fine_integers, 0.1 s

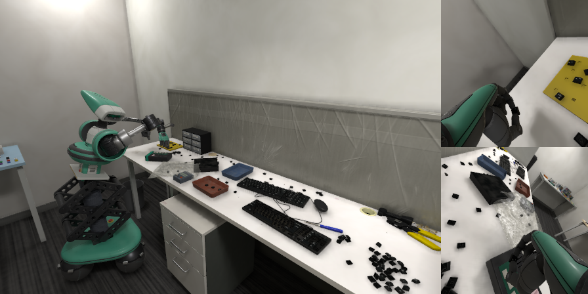R 553 -57 86, 1 1 -100, -23 -97 -1, 3, tips 19 33 106, 19 59 108, 7 44 65, -10 42 57, -22 41 52. L 551 296 82, 0 0 -100, -23 -97 0, 3, tips 18 -34 106, 19 -60 107, 7 -45 64, -10 -42 57, -22 -41 52. Base. Camera -247 -1679 702, 61 72 -33, 76 -65 -1
55278,-5743,8645,-31098,3577,-124,314,1892,3322,10635,1878,5855,10761,652,4418,6454,-1033,4210,5729,-2151,4105,5211,55094,29630,8203,31163,-3625,65,298,1784,-3432,10616,1878,-5982,10735,650,-4479,6408,-982,-4186,5735,-2169,-4098,5233,0,0,0

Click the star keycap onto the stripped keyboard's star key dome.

55299,-5782,8619,-31091,3575,-116,39,1938,3648,10514,1936,5475,10587,651,4420,6446,-1052,4238,5714,-2077,4088,5223,55110,29588,8196,31169,-3625,57,38,1823,-3765,10490,1921,-5677,10605,652,-4481,6399,-989,-4202,5710,-2138,-4100,5231,-694,-6231,102
